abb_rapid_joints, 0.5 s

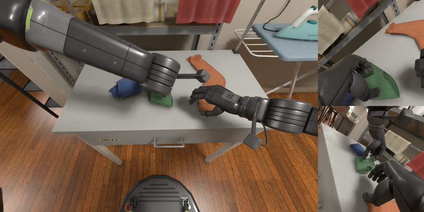R joints 124 77 -128 140 -141 18 -133, 408 -143 874, 30 34 -89, 58 67 45, 40, tips 15 19 125, 21 74 125, 4 75 125, -13 75 122, -27 77 109. L joints 129 12 -115 115 63 -72 111, 488 -20 892, 14 -1 -99, -99 0 -14, 47, tips 15 -16 124, 21 -78 125, 4 -78 126, -12 -78 122, -27 -80 109. Torso joints 179. Base. Head 0 46. Camera 155 -2 1249, 57 0 -82, 0 -100 0
T_ROB_R: MoveAbsJ [123.6,76.9,-128.1,140.0,-140.8,17.7,-132.9], vmax, fine, tool0;
T_ROB_R: g_MoveTo 40.4;
T_ROB_R: Set_thumb [14.8,19.0,124.5];
T_ROB_R: Set_index [21.2,74.4,125.4];
T_ROB_R: Set_middle [3.9,74.6,125.0];
T_ROB_R: Set_ring [-12.6,74.7,121.7];
T_ROB_R: Set_little [-27.4,76.9,109.5];
T_ROB_L: MoveAbsJ [129.1,11.5,-114.9,114.8,62.8,-72.3,111.3], vmax, fine, tool0;
T_ROB_L: g_MoveTo 46.9;
T_ROB_L: Set_thumb [15.2,-16.0,124.4];
T_ROB_L: Set_index [20.9,-77.7,125.4];
T_ROB_L: Set_middle [3.8,-78.1,125.7];
T_ROB_L: Set_ring [-12.4,-78.0,121.8];
T_ROB_L: Set_little [-27.5,-80.3,109.3];
Set_torso [179.2];
Set_base [0.0,0.0,0.0];
Set_head [-0.1,45.7];

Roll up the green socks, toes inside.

T_ROB_R: MoveAbsJ [122.7,76.7,-127.8,139.7,-141.7,17.5,-132.3], vmax, fine, tool0;
T_ROB_R: Set_thumb [14.6,19.5,124.0];
T_ROB_R: Set_index [21.1,74.7,125.0];
T_ROB_R: Set_middle [3.9,74.7,125.1];
T_ROB_R: Set_ring [-12.2,75.2,121.4];
T_ROB_R: Set_little [-27.0,77.2,109.4];
T_ROB_L: MoveAbsJ [129.2,12.6,-117.6,124.5,49.7,-70.9,115.6], vmax, fine, tool0;
T_ROB_L: g_MoveTo 47.2;
T_ROB_L: Set_thumb [15.3,-15.7,124.4];
T_ROB_L: Set_index [20.9,-77.9,125.4];
T_ROB_L: Set_middle [3.8,-78.1,125.6];
T_ROB_L: Set_ring [-12.4,-78.2,121.9];
T_ROB_L: Set_little [-27.4,-80.4,109.3];
Set_torso [181.0];
